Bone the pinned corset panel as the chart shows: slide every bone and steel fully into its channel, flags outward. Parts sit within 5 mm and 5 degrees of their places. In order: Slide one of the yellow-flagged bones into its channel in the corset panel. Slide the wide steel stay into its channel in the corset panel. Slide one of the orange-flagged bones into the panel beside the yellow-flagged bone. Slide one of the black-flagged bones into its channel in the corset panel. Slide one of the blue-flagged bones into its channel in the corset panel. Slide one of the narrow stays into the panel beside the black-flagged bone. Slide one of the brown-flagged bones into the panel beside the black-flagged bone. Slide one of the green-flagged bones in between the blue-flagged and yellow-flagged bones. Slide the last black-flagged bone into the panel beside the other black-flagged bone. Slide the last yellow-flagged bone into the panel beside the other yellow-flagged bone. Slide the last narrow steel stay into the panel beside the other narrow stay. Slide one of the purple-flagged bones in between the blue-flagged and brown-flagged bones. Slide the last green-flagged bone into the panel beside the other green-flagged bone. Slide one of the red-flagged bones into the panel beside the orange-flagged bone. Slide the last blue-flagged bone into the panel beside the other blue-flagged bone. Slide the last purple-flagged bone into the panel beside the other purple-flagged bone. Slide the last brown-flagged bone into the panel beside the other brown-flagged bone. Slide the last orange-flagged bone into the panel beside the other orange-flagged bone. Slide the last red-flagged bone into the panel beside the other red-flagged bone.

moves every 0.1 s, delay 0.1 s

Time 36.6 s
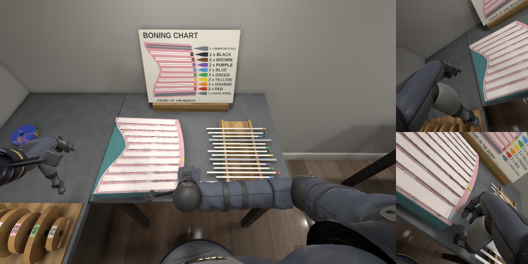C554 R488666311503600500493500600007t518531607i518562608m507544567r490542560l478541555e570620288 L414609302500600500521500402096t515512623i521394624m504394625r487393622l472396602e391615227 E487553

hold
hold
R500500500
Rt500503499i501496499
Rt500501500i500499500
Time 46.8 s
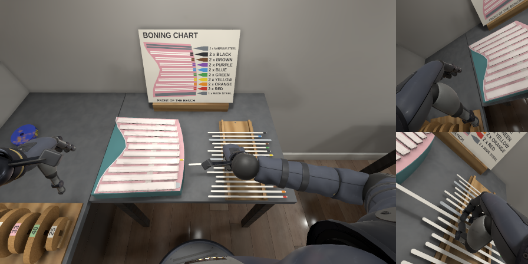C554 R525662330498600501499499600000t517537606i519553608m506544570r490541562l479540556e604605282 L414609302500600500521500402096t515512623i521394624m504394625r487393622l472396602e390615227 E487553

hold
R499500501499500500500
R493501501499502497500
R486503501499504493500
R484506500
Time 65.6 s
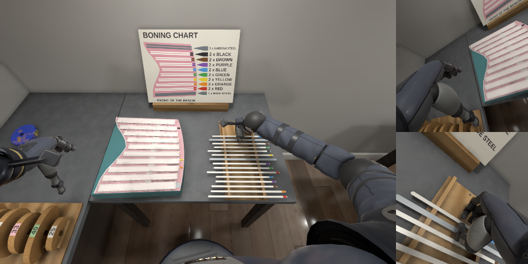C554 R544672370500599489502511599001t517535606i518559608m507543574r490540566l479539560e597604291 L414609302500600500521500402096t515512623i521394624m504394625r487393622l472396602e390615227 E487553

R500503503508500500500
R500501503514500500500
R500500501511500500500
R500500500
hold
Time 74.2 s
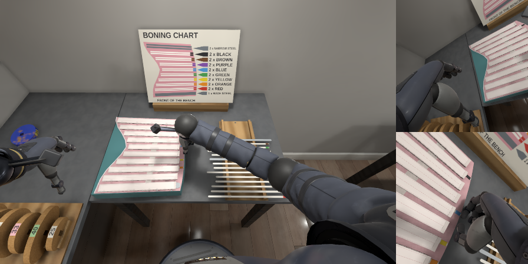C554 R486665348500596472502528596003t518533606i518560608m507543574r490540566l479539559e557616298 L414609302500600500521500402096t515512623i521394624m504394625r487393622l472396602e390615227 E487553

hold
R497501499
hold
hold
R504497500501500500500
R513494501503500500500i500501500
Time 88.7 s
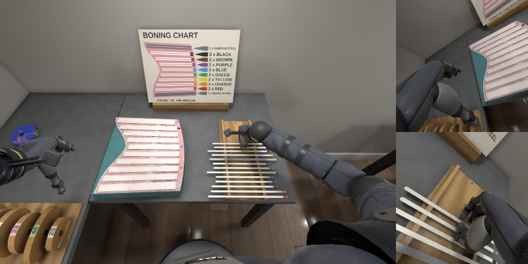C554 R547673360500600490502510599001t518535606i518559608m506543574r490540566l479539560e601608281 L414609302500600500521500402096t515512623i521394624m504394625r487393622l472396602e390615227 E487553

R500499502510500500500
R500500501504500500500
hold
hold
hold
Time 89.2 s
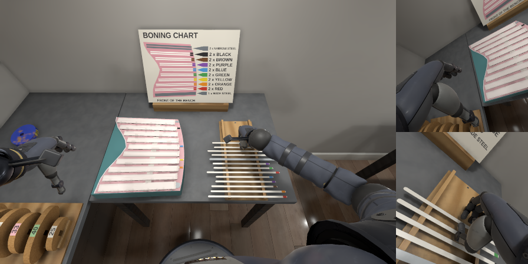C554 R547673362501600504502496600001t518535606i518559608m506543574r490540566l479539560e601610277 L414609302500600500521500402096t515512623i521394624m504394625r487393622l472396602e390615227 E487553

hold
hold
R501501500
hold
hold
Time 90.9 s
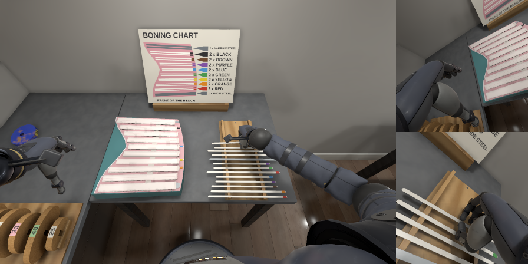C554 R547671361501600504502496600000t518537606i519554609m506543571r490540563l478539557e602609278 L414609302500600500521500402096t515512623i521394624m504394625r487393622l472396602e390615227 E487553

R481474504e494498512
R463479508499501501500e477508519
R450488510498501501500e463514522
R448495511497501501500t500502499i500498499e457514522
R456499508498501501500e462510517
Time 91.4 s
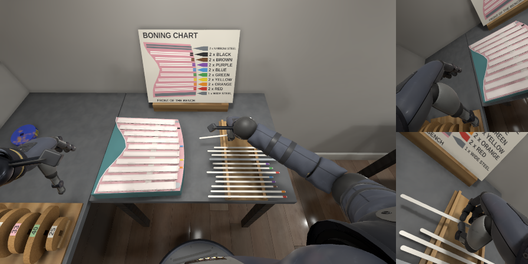C554 R530662365499600502503498600000t518537606i519554608m506543570r490541562l479540556e593612285 L414609302500600500521500402096t515512623i521394624m504394625r487393622l472396602e390615227 E487553

R471500505e474506511
R484500502
R494500501
hold
hold
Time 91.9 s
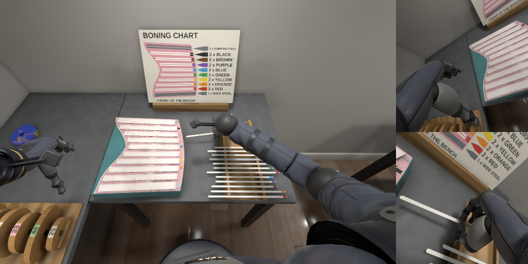C554 R518662367499600501504499600000t517537607i519554608m506543570r490541562l479540556e581615290 L414609302500600500521500402096t515512623i521394624m504394625r487393622l472396602e390615227 E487553

hold
R498501500500505506500
R496502500500509511500
R493502499500507508500
R490502500
R488505500
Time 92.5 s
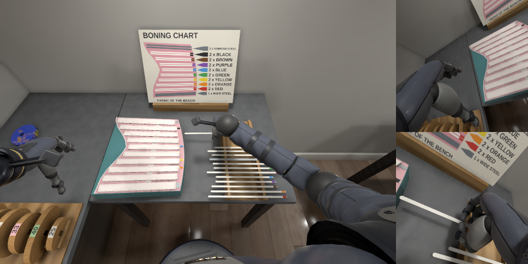C554 R515663367488599501513500599000t517537607i519554608m506543570r490541562l479540556e579617288 L414609302500600500521500402096t515512623i521394624m504394625r487393622l472396602e390615227 E487553

R487507500
R486505500
R485502501
R477501501
R469501501
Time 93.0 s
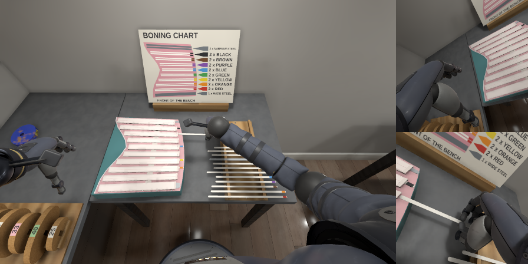C554 R509665367488599501513500599000t517537607i519554608m506543570r490541562l479540556e573618289 L414609302500600500521500402096t515512623i521394624m504394625r487393622l472396602e390615227 E487553

R460500501e467500511
R456500501
R463500501
R476500501
R489500500
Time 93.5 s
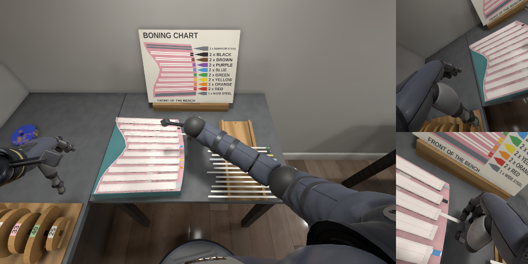C554 R489666368488599501512500599000t517537607i519554608m506543570r490541562l479540556e557619294 L414609302500600500521500402096t515512623i521394624m504394625r487393622l472396602e391615227 E487553

hold
hold
R500500500
Ri500499499
Rt500501500i500499500
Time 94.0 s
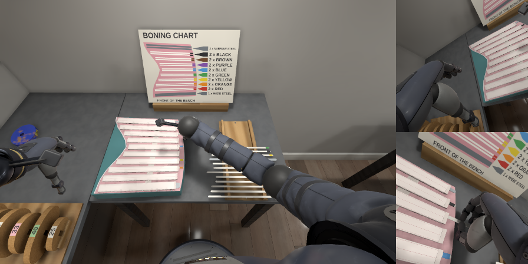C554 R486666368488599501513500599000t517537607i519554608m506543570r490541562l479540556e554619294 L414609302500600500521500402096t515512623i521394624m504394625r487393622l472396602e390615227 E487553

Rt500499500i500501500
Rt500497500i500502500
Rt500496500i500504500
Rt500498500i499505500m500500501r500500501l500500501
Rt500501500m500500502r500500502l500500502
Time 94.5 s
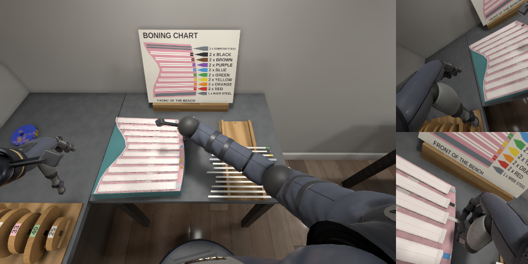C554 R486666368488599501513500599000t517534606i519556608m506543570r490541562l479540556e554619294 L414609302500600500521500402096t515512623i521394624m504394625r487393622l472396602e390615227 E487553

Rm500500503r500499503
R501500500t500501500r500500502
R505499500m500500502r500500502l500499501
R510498500499500500500r500500501
R521495499495498498500l500499501
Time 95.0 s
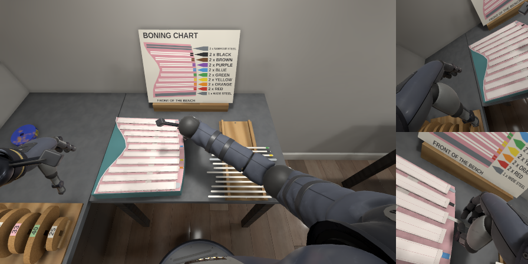C554 R487666368488599501513500599001t517535607i518560608m507543574r490541566l479539559e556619294 L414609302500600500521500402096t515512623i521394624m504394625r487393622l472396602e390615227 E487553

R531494499491497497500
R539495498490496497500
R543497495491496496500e532493503
R544500493491497496500
R543501492491497497500
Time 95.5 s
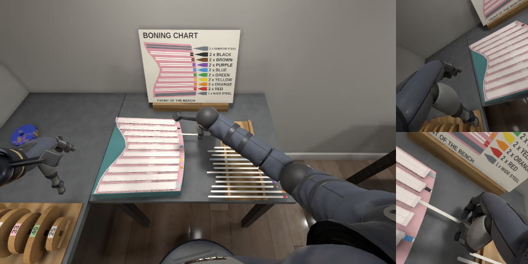C554 R504664366494599488508513599001t517535607i518560608m507543574r490541566l479539559e567616295 L414609302500600500521500402096t515512623i521394624m504394625r487393622l472396602e390615227 E487553

R538502493492497498500
R530503495494498498500
R515505497
R502507499499499499500
R492505500
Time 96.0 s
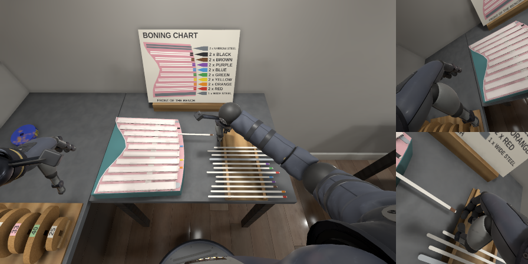C554 R521665363498597476504524597001t517535607i518560608m507543574r490541566l479539559e579614293 L414609302500600500521500402096t515512623i521394624m504394625r487393622l472396602e390615227 E487553

R483501501
R469499501
R458499502500500500500
R451499503
R450498503e460496513
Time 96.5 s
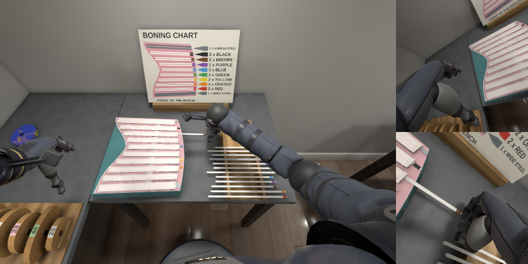C554 R507666363499597475504525597001t517535607i518560608m507543574r490541566l479539559e564615298 L414609302500600500521500402096t515512623i521394624m504394625r487393622l472396602e390615227 E487553

R454498502
R461498502
R471498501
R482497501
R490498500
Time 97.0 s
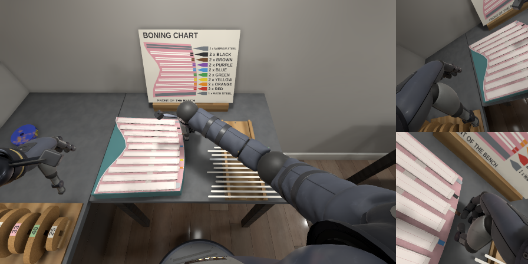C554 R487665365499597475504525597001t517535607i518560608m507543574r490541566l479539559e550613301 L414609302500600500521500402096t515512623i521394624m504394625r487393622l472396602e390615227 E487553

R494498500
R496500500
R497500500
hold
Ri500499500
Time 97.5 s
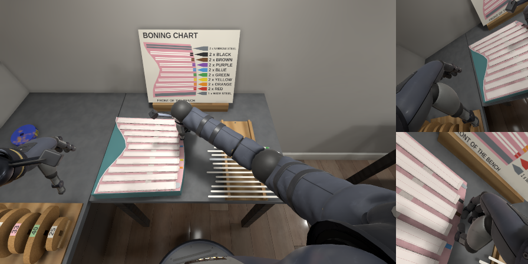C554 R483665365499597475504525597001t517535607i518559608m507543574r490541566l479539559e546612302 L414609302500600500521500402096t515512623i521394624m504394625r487393622l472396602e390615227 E487553

hold
Ri500499499
R500500500
R506497499501500500500
R515493498503499500500
R531495496503499500500
R546498494503500500500
R553501491503500500500e551506486
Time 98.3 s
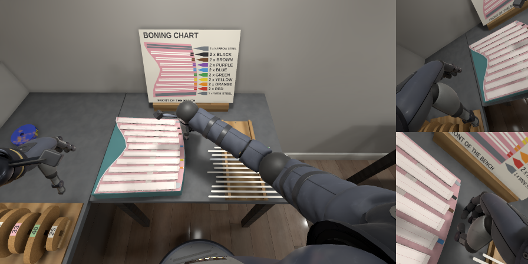C554 R493663364499598479503521598001t517535607i518559607m507543574r490541566l479539559e559615299 L414609302500600500521500402096t515512623i521394624m504394625r487393622l472396602e391615227 E487553

R554503491503499500500e552502484
R553504491503499500500e550499481
R553504491503500500500
R553505491503500500500
R553506491502499500500
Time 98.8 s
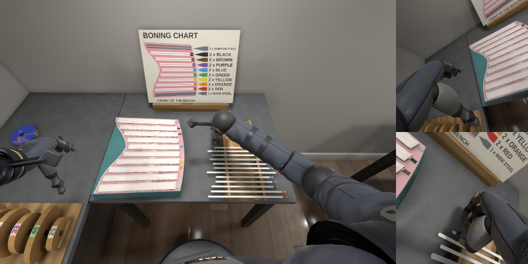C554 R519664359499599485503515599001t517535607i518559607m507543574r490541566l479539559e581615290 L414609302500600500521500402096t515512623i521394624m504394625r487393622l472396602e390615227 E487553

R552508492502499500500
R548510493502500500500
R536510494
R523508496
R510505498
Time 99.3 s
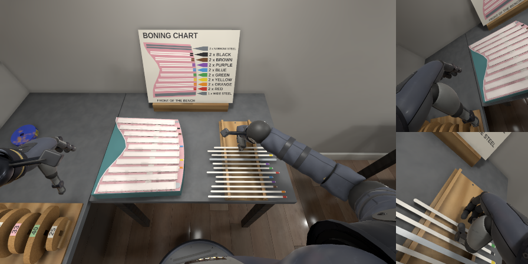C554 R544669355499599489502511599001t517535607i518559607m507543574r490541566l479539559e601610279 L414609302500600500521500402096t515512623i521394624m504394625r487393622l472396602e390615227 E487553

hold
R500500500
hold
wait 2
R500506500501499500500
R500511500502499499500
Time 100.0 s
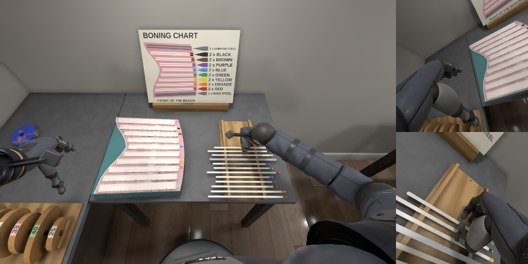C554 R547670355499599489502511599001t517535607i518559607m507543574r490541566l479539559e603609277 L414609302500600500521500402096t515512623i521394624m504394625r487393622l472396602e390615227 E487553

R500510499
R500506500502500500500
R500502503508500500500e503501494
R500500504513500500500
R500500502510500500500
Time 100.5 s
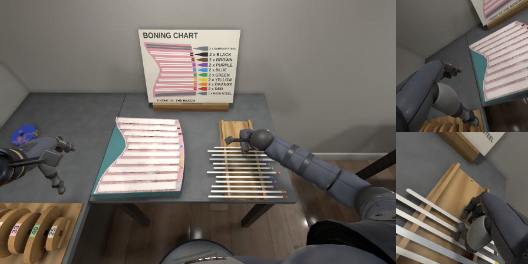C554 R547673356501600498501502600001t517535606i518559607m507543574r490541566l479539559e602610276 L414609302500600500521500402096t515512623i521394624m504394625r487393622l472396602e390615227 E487553

hold
R500501500501500500500
hold
hold
Rt500504500i500496500
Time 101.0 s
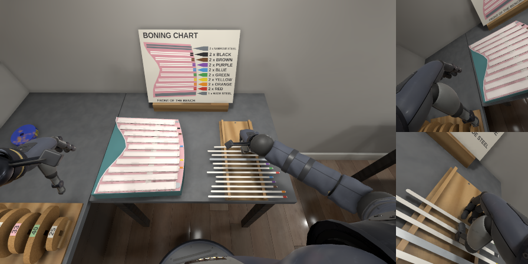C554 R547673356500600504501496600001t517535606i518559607m507543574r490541566l479539559e603611273 L414609302500600500521500402096t515512623i521394624m504394625r487393622l472396602e390615227 E487553

hold
Ri500496500
Rt500497500i500498500
Rt500498499i500498499m500501499r500500499
R500500500i500499499m500501498r500500498l500501498
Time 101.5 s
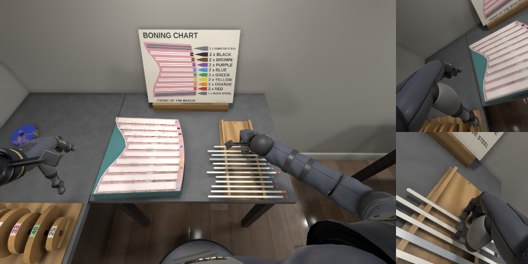C554 R547674356501600504501496600000t517537606i519555608m507543574r490541566l479539559e603611273 L414609302500600500521500402096t515512623i521394624m504394625r487393622l472396602e390615227 E487553

R500498500t500501499i500499499m500500497r500500497
R500494500
R499488500i500499500l501500499
R497481499m500500499
R488478495
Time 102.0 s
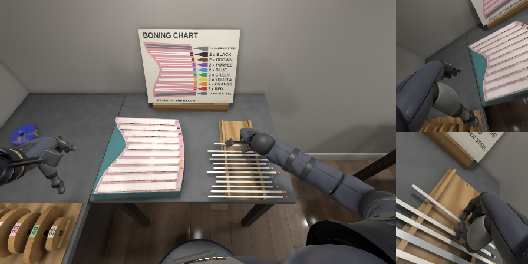C554 R547670356500600504501496600000t517537605i519554607m507543571r490541563l479540557e604610273 L414609302500600500521500402096t515512623i521394624m504394625r487393622l472396602e390615227 E487553

R475479489499500501500
R464485484498500501500r499500499
R459493481t500501500
R460498482498499500500e477514504
R464500484e478512505
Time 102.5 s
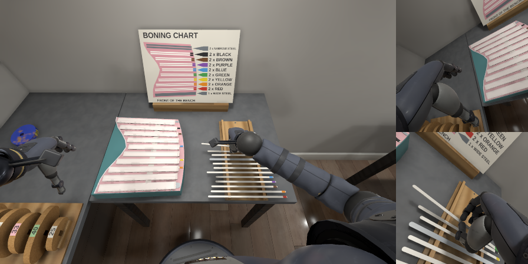C554 R531662349499600502501498600000t517537605i519554608m507543570r490540562l479540557e598614274 L414609302500600500521500402096t515512623i521394624m504394625r487393622l472396602e390615227 E487553

R473501488499500501500
R482501491499500501500
R491500495
Ri500498499
R500500500
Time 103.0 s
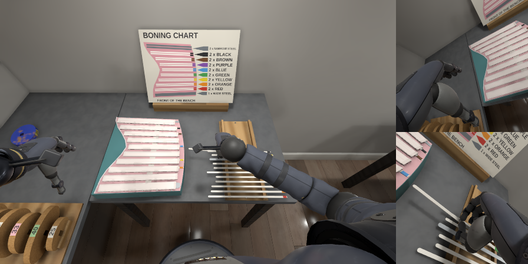C554 R520662344499600501501499600000t517537605i519554608m507543570r490540562l479540557e590619276 L414609302500600500521500402096t515512623i521394624m504394625r487393622l472396602e390615227 E487553

hold
hold
R498500500501498500500
R494500500503494499500
R492501500505492498500
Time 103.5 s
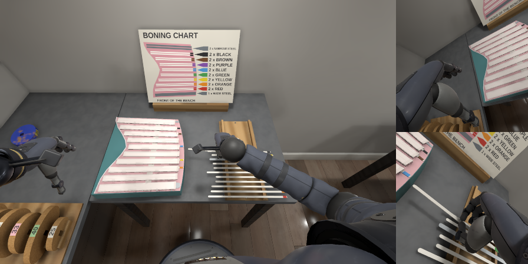C554 R519662344499600502498498600000t517537606i519554608m507543570r490540562l479540557e589619276 L414609302500600500521500402096t515512623i521394624m504394625r487393622l472396602e390615227 E487553

R491503500505492498500
R490505500504494499500
R488507500
R487506500
R486503500
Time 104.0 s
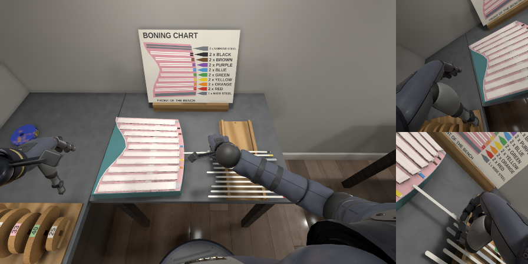C554 R514665344501600508488492599000t517537606i519554608m507543570r490540562l479540557e588620276 L414609302500600500521500402096t515512623i521394624m504394625r487393622l472396602e390615227 E487553

R480501500499500500500
R472501500498500500500
R464501501496500500500e467506513
R458501501495500500500e461505515
R462500500496500500500e465504512
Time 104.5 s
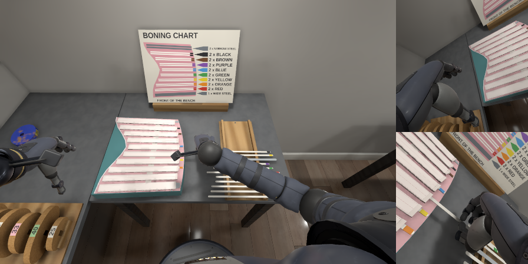C554 R499666345501600504488496599000t517537606i519554608m507543570r490540562l479540557e576623279 L414609302500600500521500402096t515512623i521394624m504394625r487393622l472396602e390615227 E487553

R473500500497500500500
R486500500
hold
hold
hold
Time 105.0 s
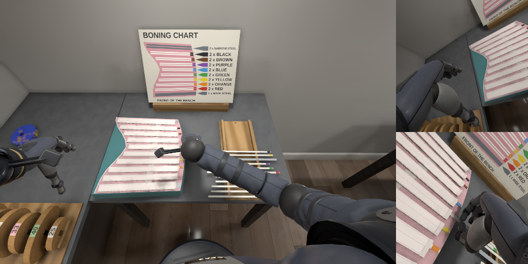C554 R489666345501600500488500599000t517537606i519554608m507543570r490540562l479540557e564624283 L414609302500600500521500402096t515512623i521394624m504394625r487393622l472396602e390615227 E487553

Ri500499499
Rt500501500i500499500
Rt500499500i500501500
Rt500498500i500502500
Rt500497500i500503500
Rt500499500i499504500m500500501r500500501l500500501
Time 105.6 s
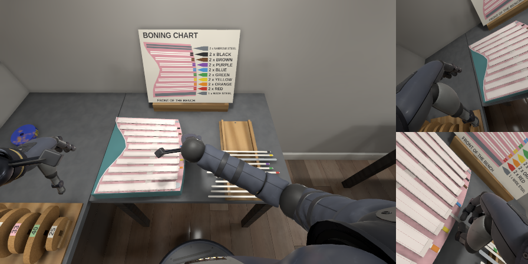C554 R489666345500600500488500599000t517535606i519555608m507543570r490540562l479540557e564624283 L414609302500600500521500402096t515512623i521394624m504394625r487393622l472396602e390615227 E487553

Rm500500502r500500502l500500502
R503499500
R507498500m500500502r500500502
R515497500496502500500m499500502r500500502l500500501
R526495500492504500500
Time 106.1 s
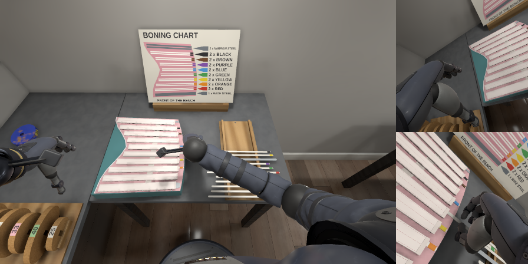C554 R491665344500600500488500599001t517535606i518559608m507543573r490540565l478540559e565624283 L414609302500600500521500402096t515512623i521394624m504394625r487393622l472396602e390615227 E487553

R535494500490504500500
R541496498489504499500
R544499496489504499500
R544501494490504499500m500500501e531491496
R540502494491504499500
